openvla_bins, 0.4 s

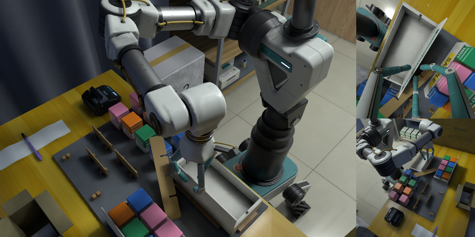R 42 167 802, -1 66 75, -75 49 -44, 29, tips 0 -21 200, 18 10 199, -18 11 199. Base. Camera 822, -1 -66 -75

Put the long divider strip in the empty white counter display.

108 102 136 127 94 174 42 128 128 128 128 128 128 128 128 128 128 128 128
